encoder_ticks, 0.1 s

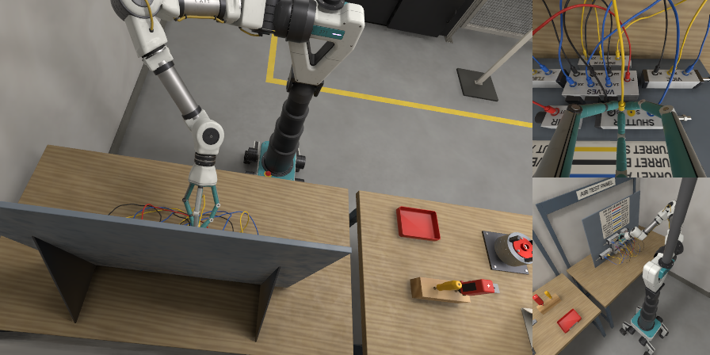R joints -53 125 17 121 14 -38 52, 653 -307 1058, 73 0 -68, 33 87 36, 13, tips 0 -11 200, 8 8 198, -14 8 200. Torso joints 466. Base. Camera 907 -191 1964, -45 7 -89, -10 99 13
1445,3475,2240,3425,2203,1617,2645,13,0,-11,200,8,8,198,-14,8,200,466,0,0,2048

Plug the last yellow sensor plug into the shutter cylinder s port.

1440,3493,2246,3417,2217,1626,2647,0,0,-2,197,1,-5,194,-13,8,200,466,0,0,2048
